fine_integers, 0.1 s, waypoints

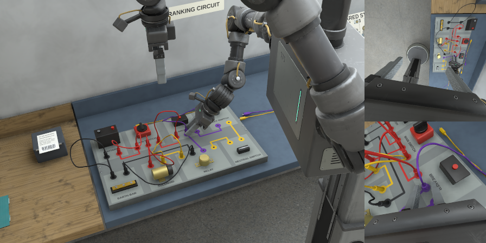R 352 -448 56, 64 -7 -77, -11 -99 -1, 28. L 450 -79 590, 0 0 -100, 0 -100 0, 110. Base. Camera 470 828 1135, -6 -78 -63, -99 12 -5
35206,-44759,5551,29169,-1648,10612,2827,45021,-7945,58991,-31384,-57,37,11000,0,0,0

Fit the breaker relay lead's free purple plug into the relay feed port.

33221,-44845,8325,29134,-1592,10584,2827,45016,-7924,58986,-31384,-58,39,11000,1,-3,5
